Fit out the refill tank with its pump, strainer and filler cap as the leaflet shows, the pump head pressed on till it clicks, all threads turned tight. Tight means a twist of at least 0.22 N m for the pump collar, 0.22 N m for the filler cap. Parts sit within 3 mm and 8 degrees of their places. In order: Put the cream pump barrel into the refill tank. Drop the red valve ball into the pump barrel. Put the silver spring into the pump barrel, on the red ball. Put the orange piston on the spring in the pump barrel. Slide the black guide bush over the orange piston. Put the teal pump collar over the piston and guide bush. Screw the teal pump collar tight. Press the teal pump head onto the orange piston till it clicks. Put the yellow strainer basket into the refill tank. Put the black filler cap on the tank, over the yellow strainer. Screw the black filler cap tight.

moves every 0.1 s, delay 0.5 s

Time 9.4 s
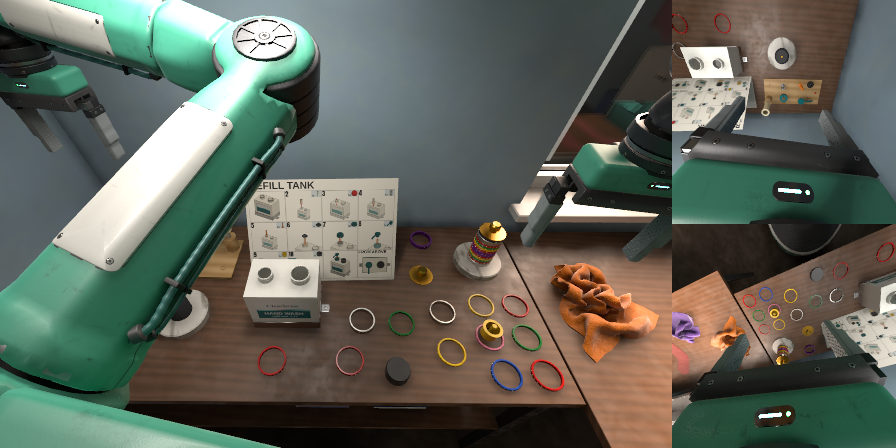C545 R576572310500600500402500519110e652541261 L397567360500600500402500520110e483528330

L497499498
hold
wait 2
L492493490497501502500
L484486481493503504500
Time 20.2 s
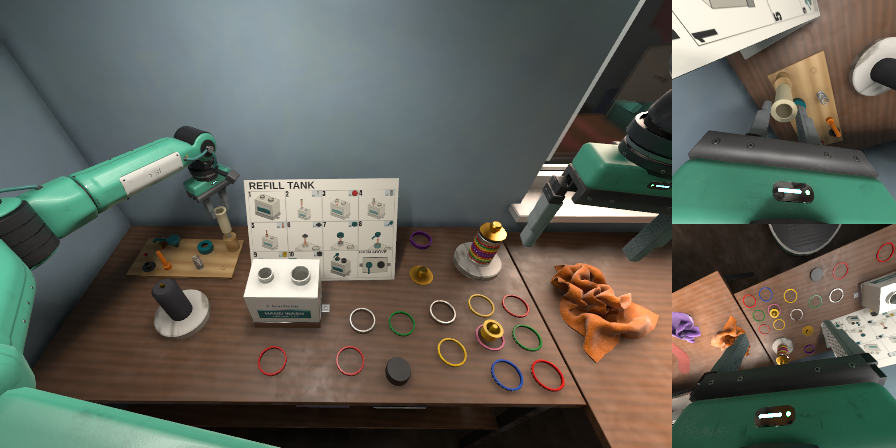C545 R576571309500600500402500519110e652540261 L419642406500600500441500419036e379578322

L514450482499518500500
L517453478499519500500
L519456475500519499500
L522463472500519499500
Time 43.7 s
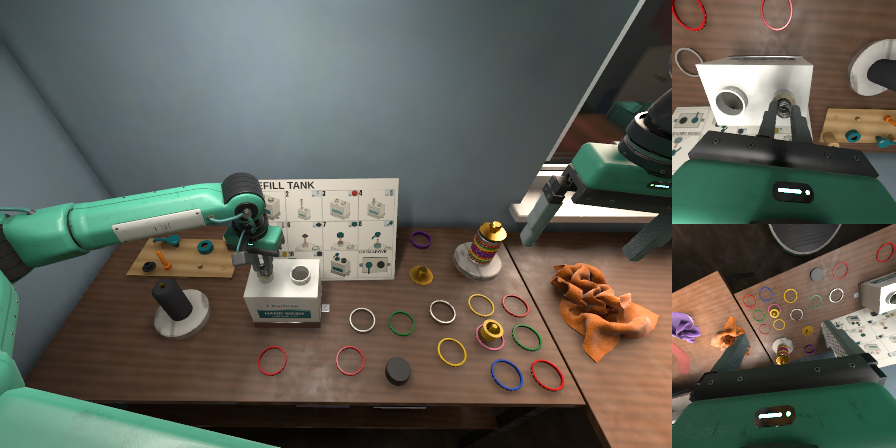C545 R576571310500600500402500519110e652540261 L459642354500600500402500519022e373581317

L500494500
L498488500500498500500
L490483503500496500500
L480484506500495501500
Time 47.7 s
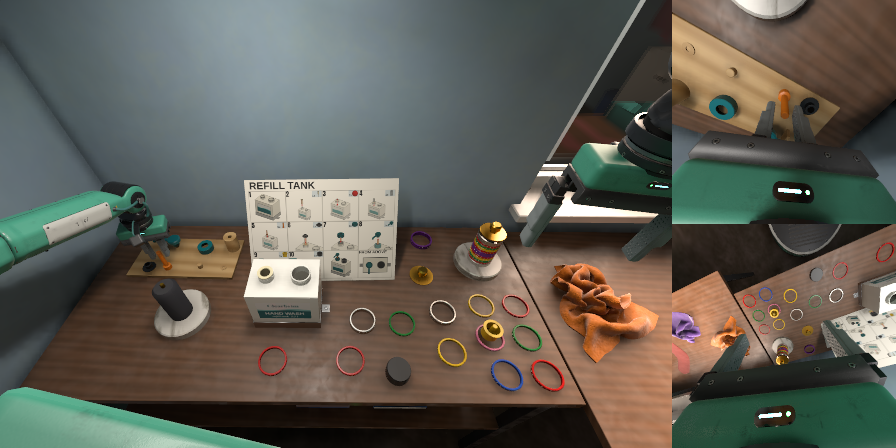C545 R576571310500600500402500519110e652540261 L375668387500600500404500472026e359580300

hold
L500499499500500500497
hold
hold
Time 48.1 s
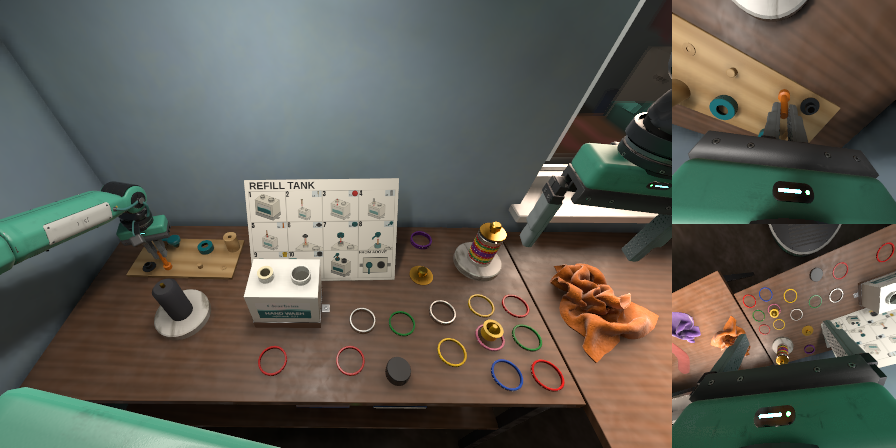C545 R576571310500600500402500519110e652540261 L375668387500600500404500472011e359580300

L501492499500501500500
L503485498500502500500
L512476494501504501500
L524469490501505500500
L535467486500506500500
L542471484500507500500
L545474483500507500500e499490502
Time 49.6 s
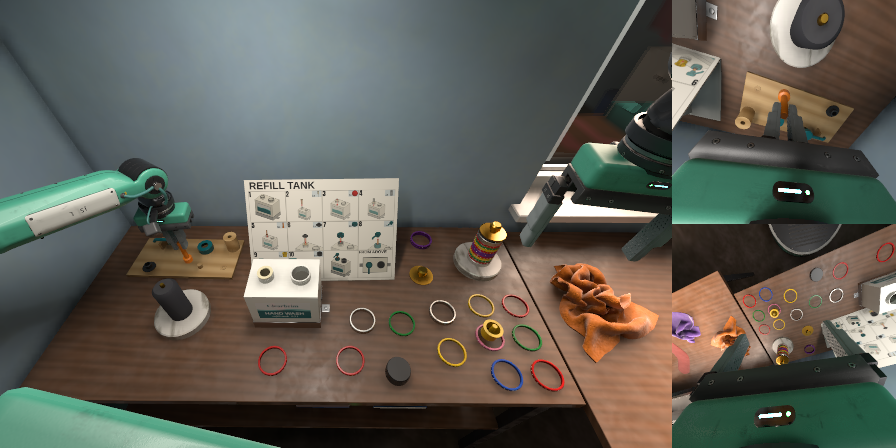C545 R576571310500600500402500519110e652540261 L406644374500600500400500491010e356572298

L547477481500506500500
L547478481500507500500e519499524
L546480482500507499500e522499525
L542487483499506499500e523501524
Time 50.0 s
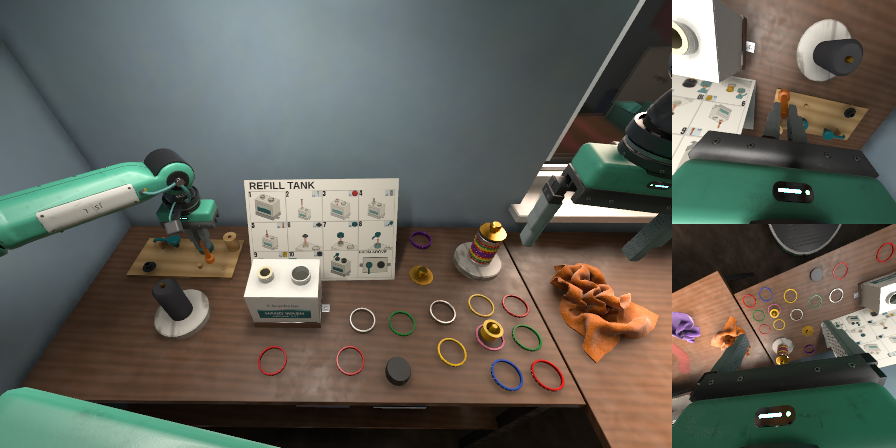C545 R576571310500600500402500519110e652540261 L426634367500600500400500502010e359572303

L536494485499505500500
L523503490500504500500
L510508495
L502507497500501499500
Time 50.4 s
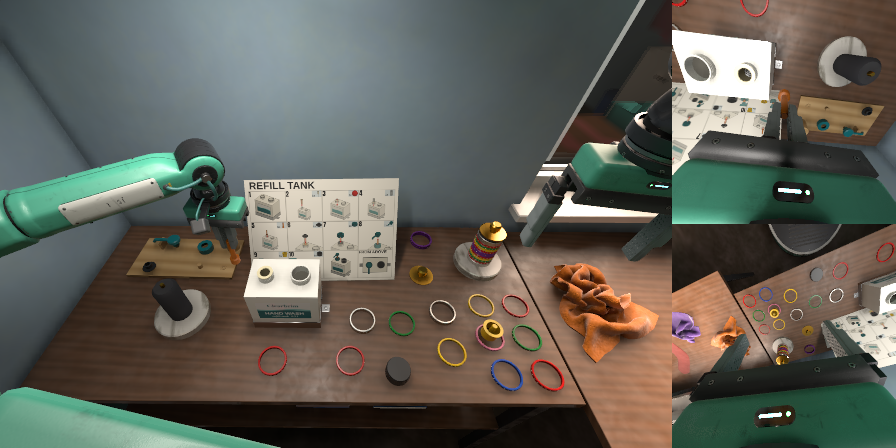C545 R576571310500600500402500519110e652540261 L446624358499600501401499512010e367572313

hold
hold
hold
L500503500
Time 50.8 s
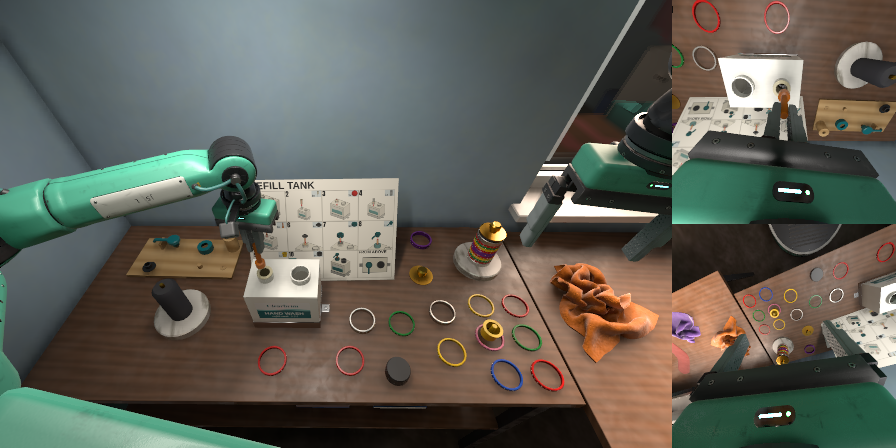C545 R576571310500600500402500519110e652540261 L459624353500600500402500519010e373574318

L499507501
L499511501
L499514500
L500515499
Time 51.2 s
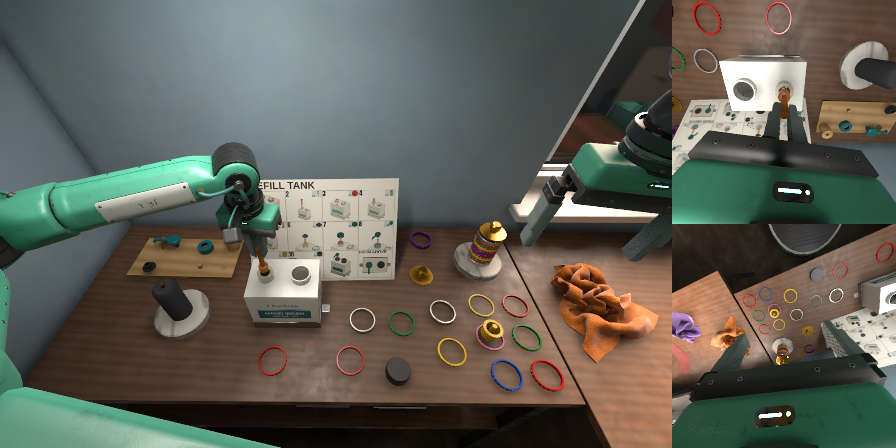C545 R576571310500600500402500519110e652540261 L460625353500600500402500519010e373574318

L500514498
L500512498
L500509499500500500512
L499505499
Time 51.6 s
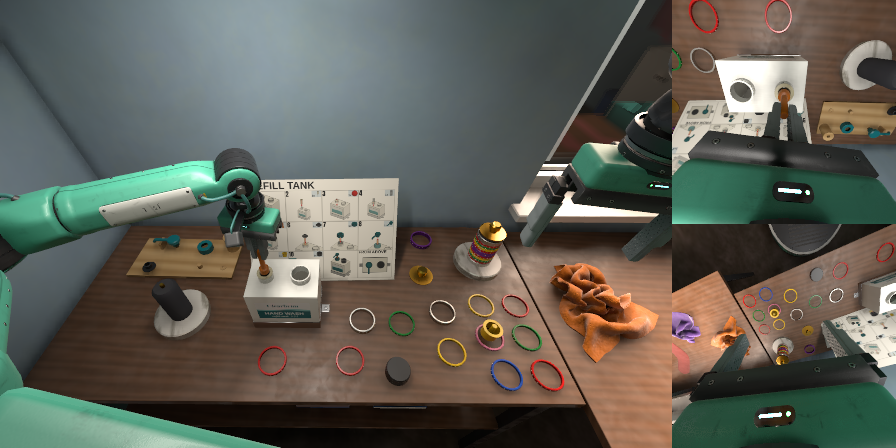C545 R576571310500600500402500519110e652540261 L459629354500600500402500519010e373576318

hold
L500499499
hold
hold
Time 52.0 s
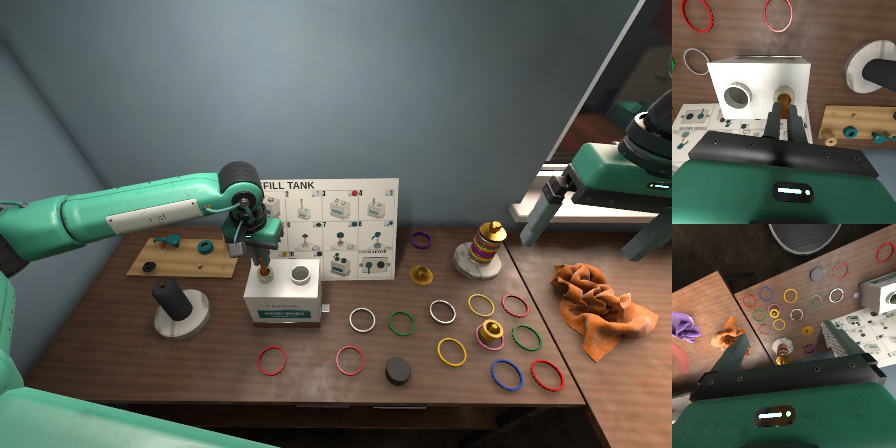C545 R576571310500600500402500519110e652540261 L459635354500600500402500519012e373579317

hold
L500493499
L499486499
L497476500500498500500
L492471502500496500512
L481480505500494500500
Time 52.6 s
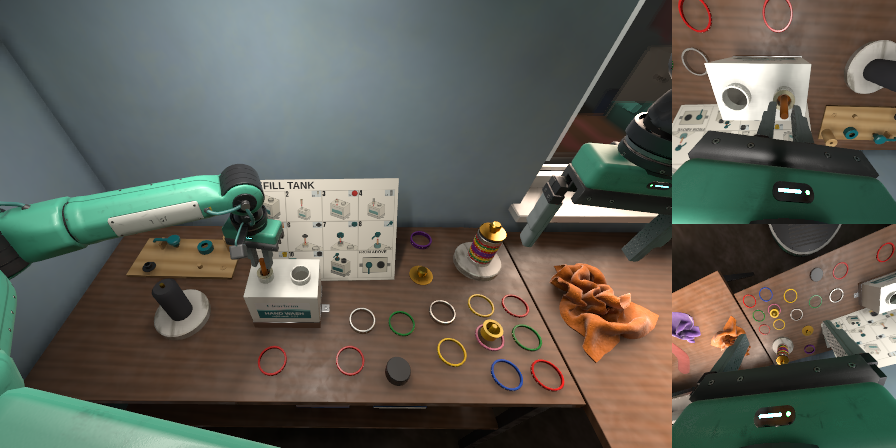C545 R576571310500600500402500519110e652540261 L459636354500600500402500519022e373579317

L469495508500493500500
L459507512500493500500
L453515513500492500500
L452519514500492501500
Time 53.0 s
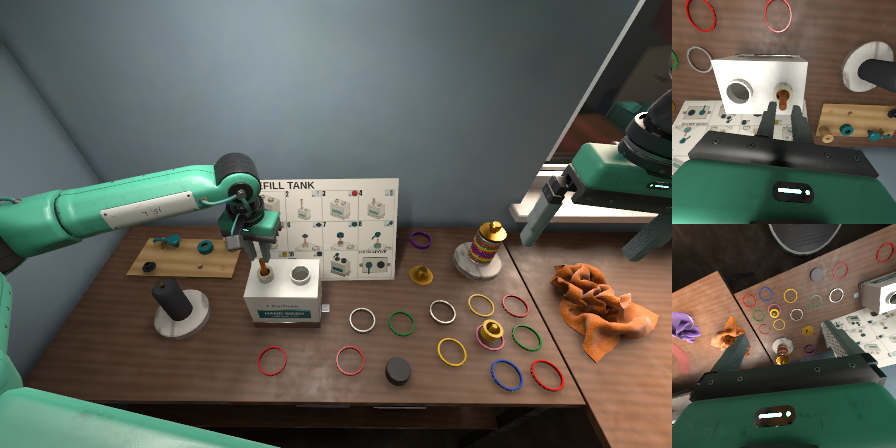C545 R576571310500600500402500519110e652540261 L458627354500600500401500516024e372575317

L453520514501492501500
L454520513501492500500
L454520513500492500500
L453520513500492500500
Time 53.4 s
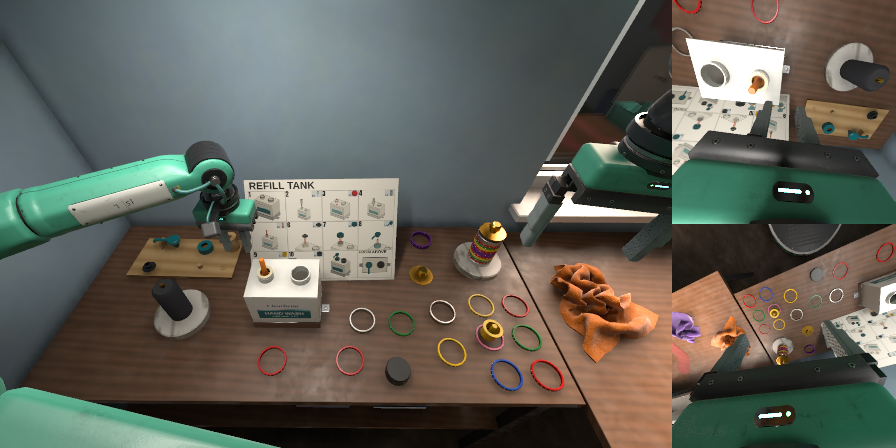C545 R576571310500600500402500519110e652540261 L442629359501600500400501505034e363573308

L454520513500492501500
L454520513501492501500
L454520513501492500500e496498494
L454520513500492500500
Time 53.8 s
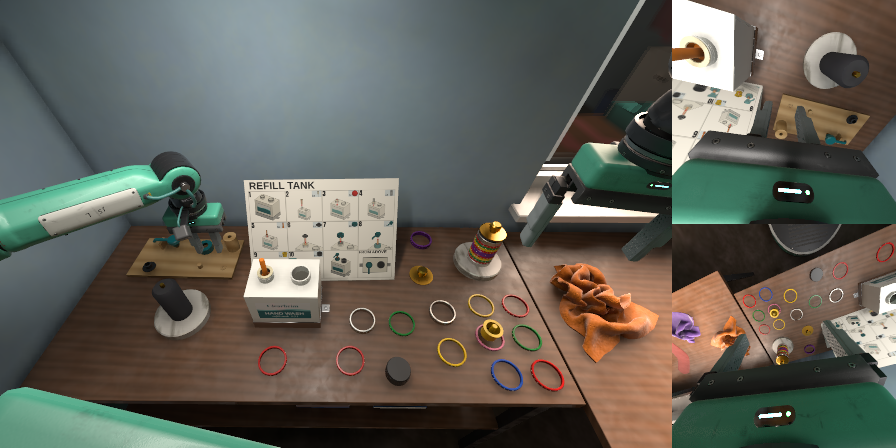C545 R576571310500600500402500519110e652540261 L421638366500600500400500493034e357573299

L455519514501492501500
L455520513501492501500
L454519514500492500500
L454521513500492500500
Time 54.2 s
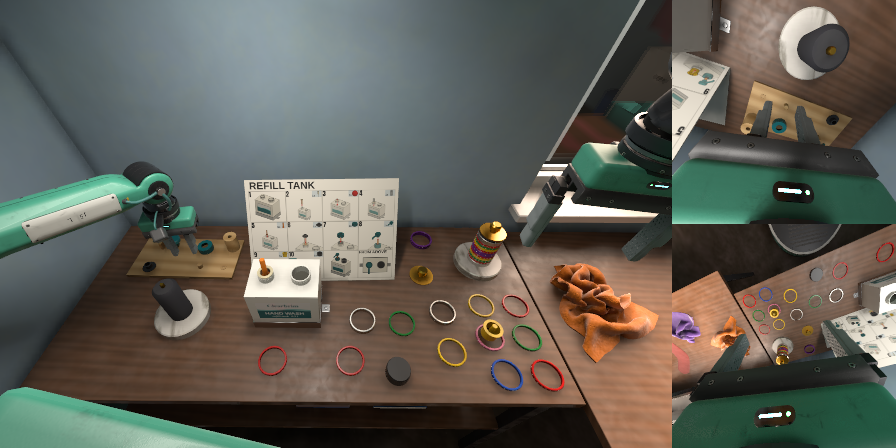C545 R576571310500600500402500519110e652540261 L401648373500600500402500481034e354572294

L456522513501492501500
L461523511501492501500
L469522509501493500500
L480519505500496501500
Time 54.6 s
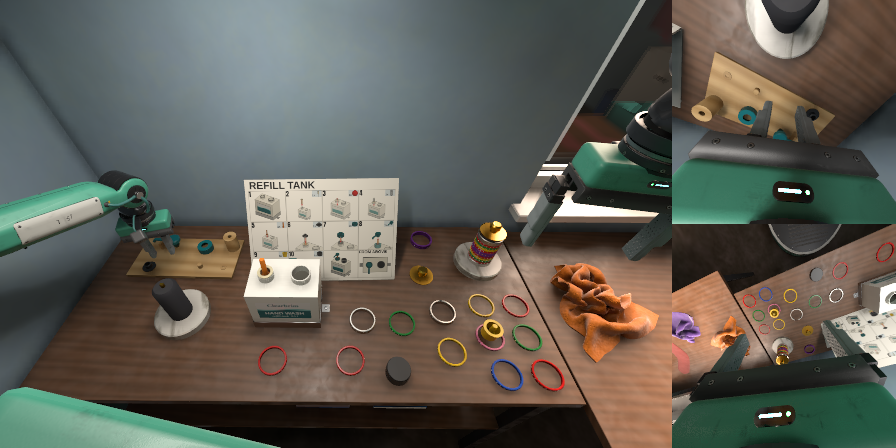C545 R576571310500600500402500519110e652540261 L383656379500600500404500470034e353573294

L491513502500498501500
L498505500
L501500499
hold
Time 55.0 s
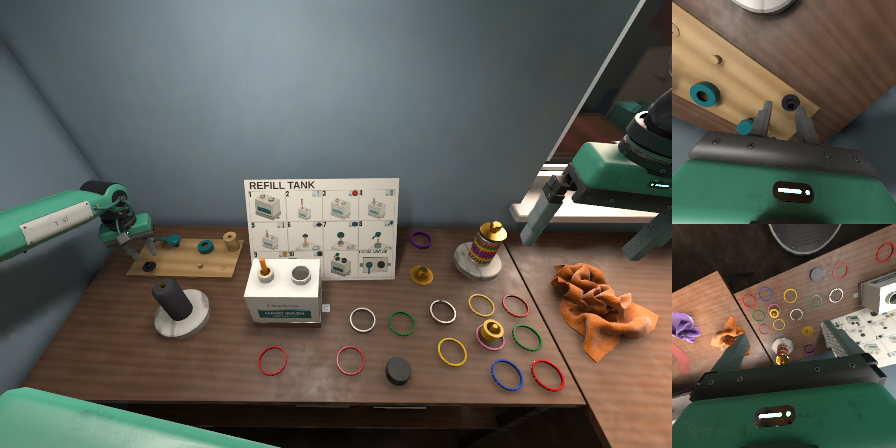C545 R576571310500600500402500519110e653540261 L364667385501600500409500458034e357579298

hold
L501499499
hold
L502499499
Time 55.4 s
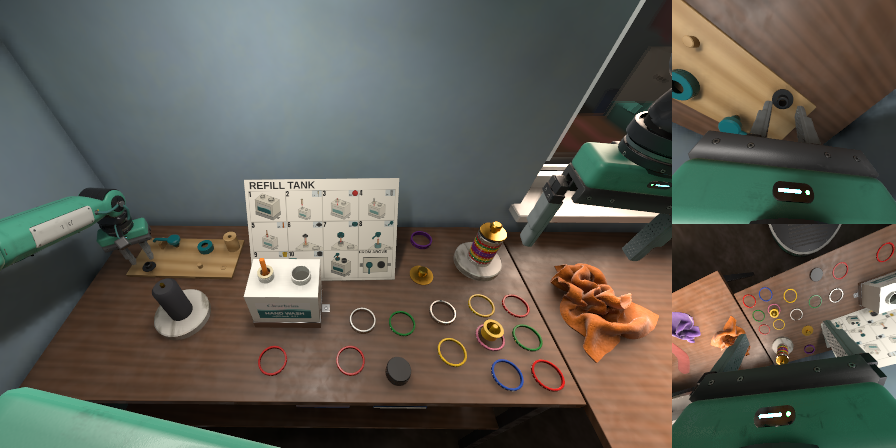C545 R576571310500600500402500519110e652540261 L361671386500600500410500456034e359581299

L502498499
hold
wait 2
L500503500
L500508500
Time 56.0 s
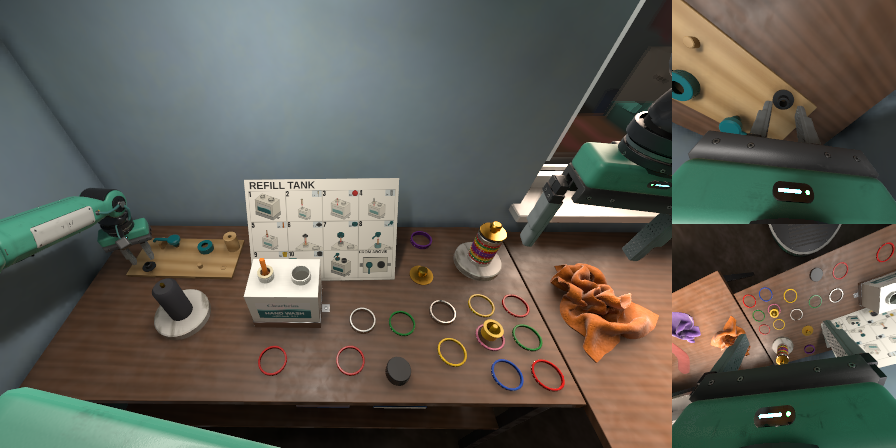C545 R576571310500600500402500519110e652540261 L362671386500600500410500456034e359581299

L500513500
L500515500
L500513499
L501509499
L500504499
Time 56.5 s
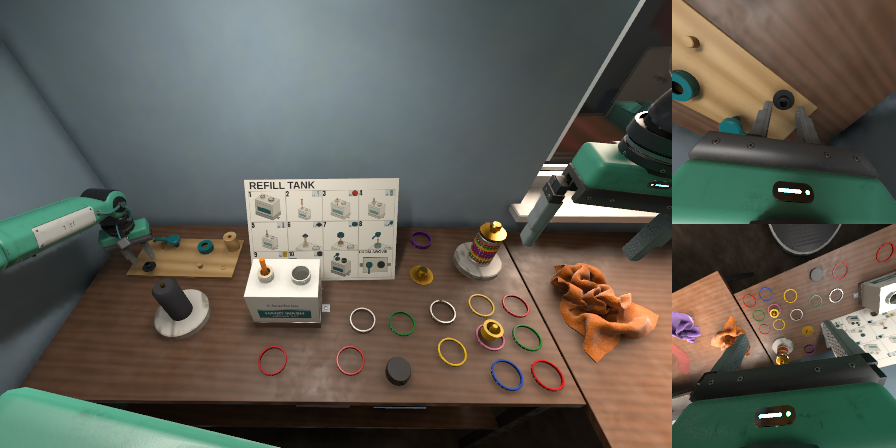C545 R576571310500600500402500519110e652540261 L361673386500600500410500457034e359582300

hold
hold
L501499499500500500482
hold
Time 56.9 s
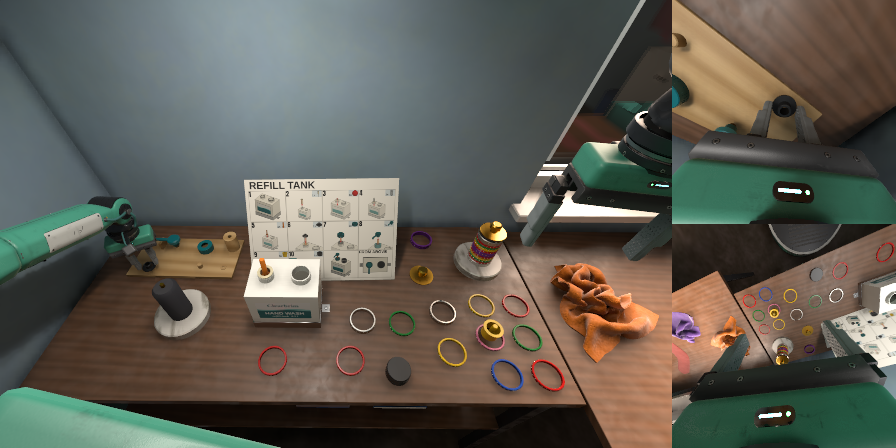C545 R576571310500600500402500519110e652540261 L361679386500600500410500456034e362585301

hold
hold
hold
L500499499500500500497
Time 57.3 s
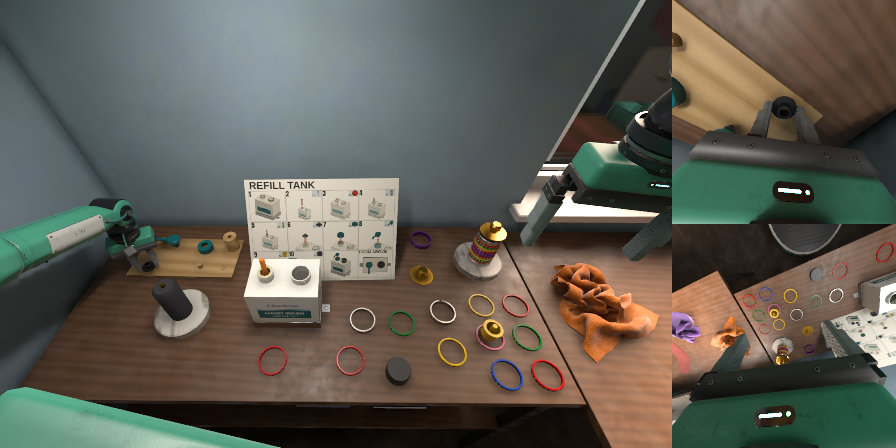C545 R576571310500600500402500519110e652540261 L361680387500600500410500456028e362585302

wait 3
L501493498
L503486498501501500500
L510476496501504500500
L520469492500506500500
L531467489500507500500
L539470487500508500500
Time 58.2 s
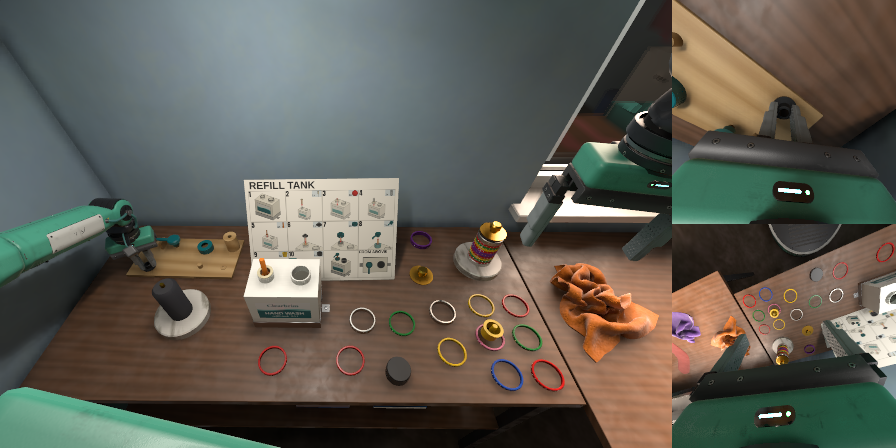C545 R576571310500600500402500519110e652540261 L361680386500600499410500456019e361585301

L543472486500508500500
L544474486500507500500e497490499
L545475485499507499500e499492501
L545475485499508499500e500494502
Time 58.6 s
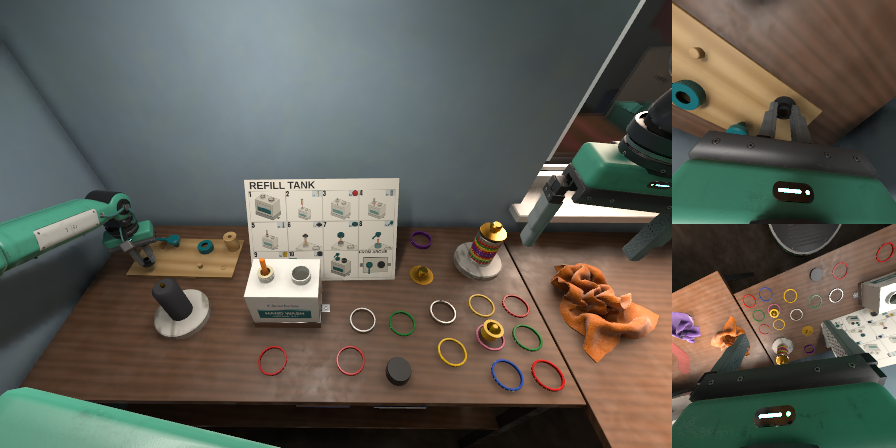C545 R576571310500600500402500519110e653540261 L367669384500600500407500462019e357578297

L545476485500508500500
L545476485500508500500
L545475485500508499500
L545475485499507499500
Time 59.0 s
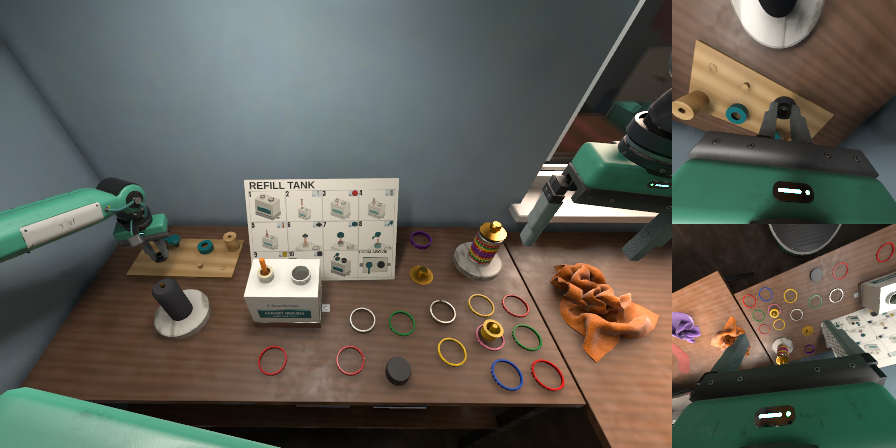C545 R576571310500600500402500519110e652540261 L386658378499600501404500473019e354574294

L545476484499507500500
L545476485500508500500
L545476485500508500500
L544476485500507499500
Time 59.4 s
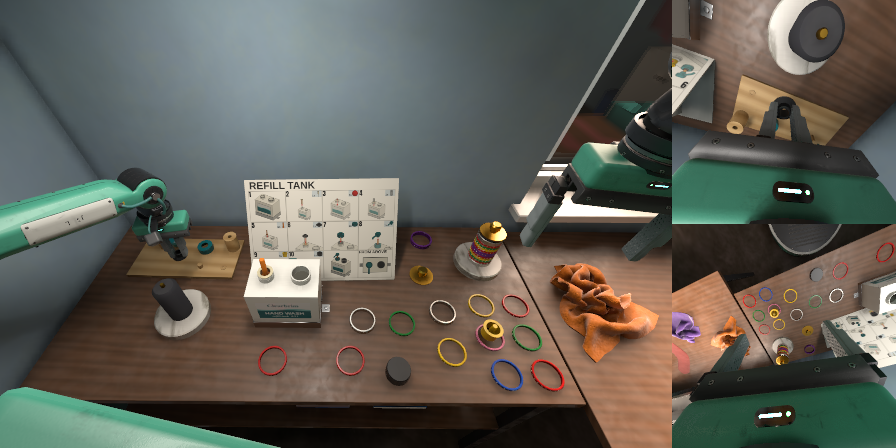C545 R576571310500600500402500519110e652540261 L405647372500600501401500485019e354572296

L544476485500507499500e515498521
L545476485499508500500
L545477485499508500500
L544480485500508500500
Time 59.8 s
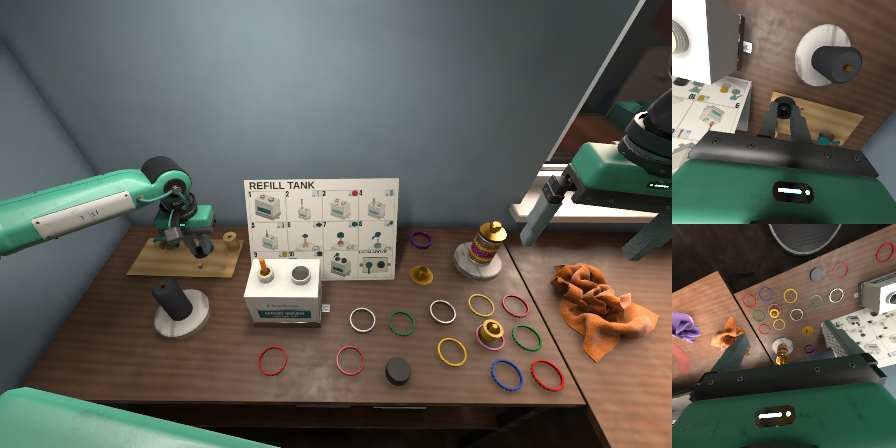C545 R576571310500600500402500519110e652540261 L424637365500600500400500497019e358573301

L539487486500507500500
L532495488500506500500
L520503492500504499500
L509508496500502499500
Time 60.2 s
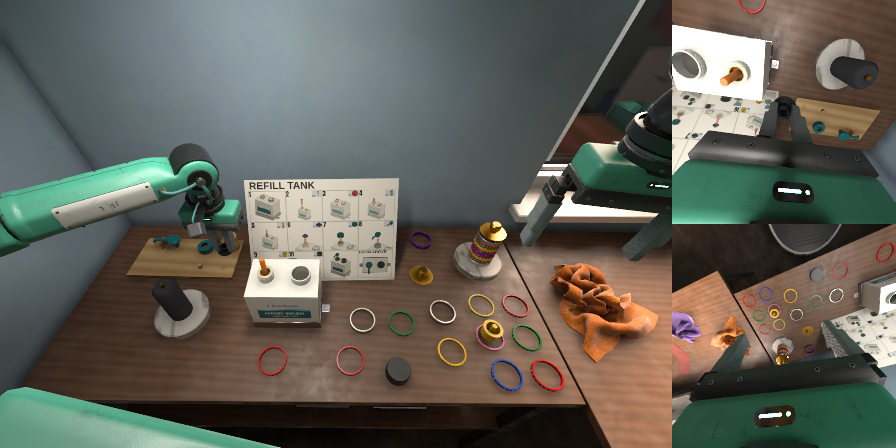C545 R576571310500600500402500519110e652540261 L443627359500600500400500508019e365572311

L502507498
hold
hold
hold
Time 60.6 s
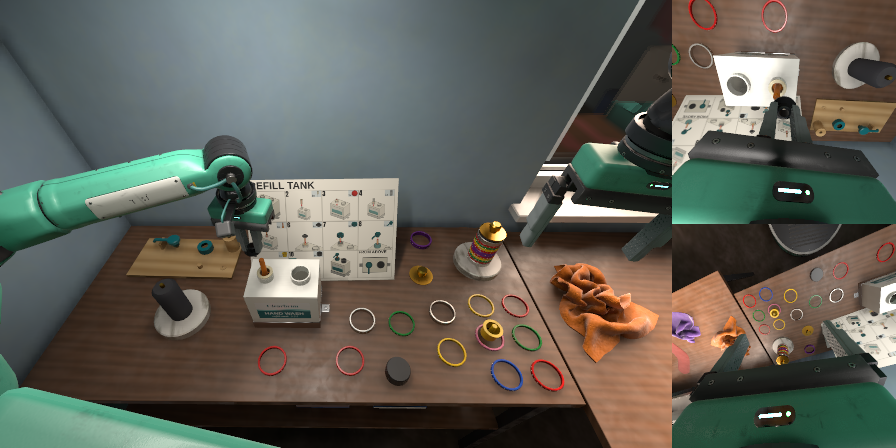C545 R576571310500600500402500519110e652540261 L459623353499600500402499518019e373574318

hold
hold
L498499499
hold
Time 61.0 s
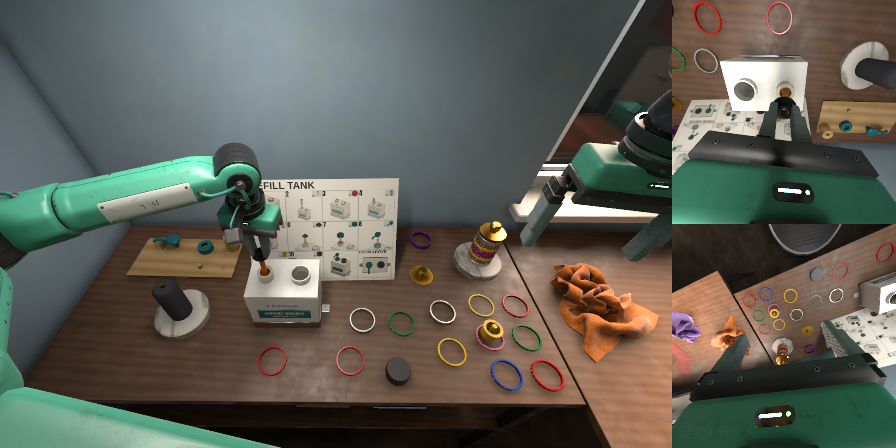C545 R576571310500600500402500519110e652540261 L460625353500600500402500519019e373575318

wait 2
L499504500
L499508501
L499511501
L500513500
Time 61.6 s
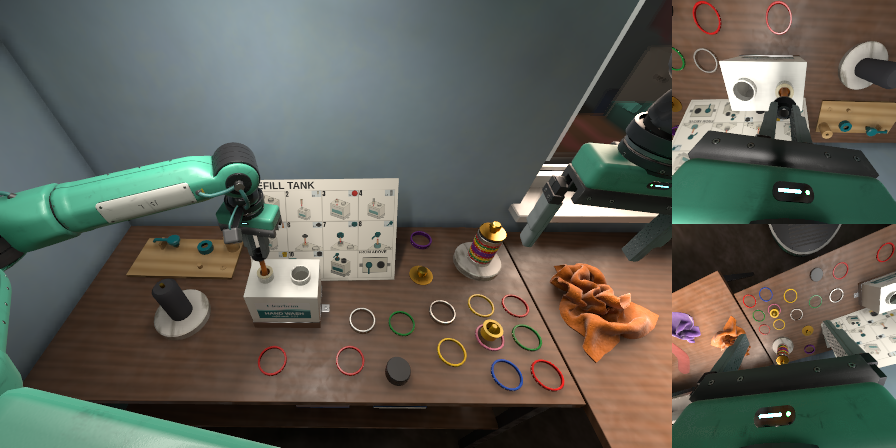C545 R576571310500600500402500519110e652540261 L460625353500600500402500519019e373575318

L500518499
L499521498
L500521499
L500519499
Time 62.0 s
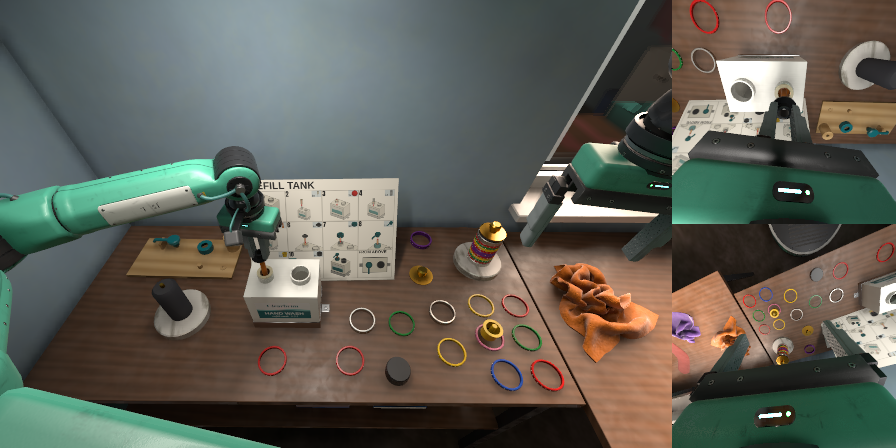C545 R576571310500600500402500519110e652540261 L459628354500600500402500519019e373576318

L500515499
L500510499500500500511
hold
L500500499
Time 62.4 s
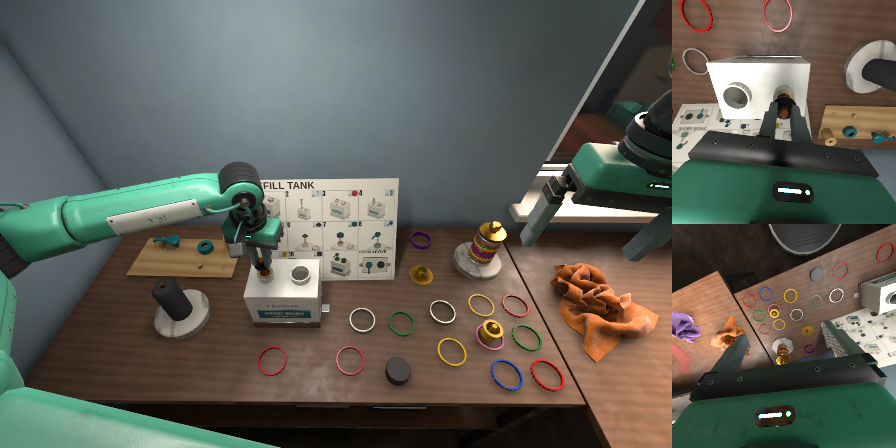C545 R576571310500600500402500519110e652540261 L459637354500600500402500519019e373580317

hold
hold
hold
L500494499
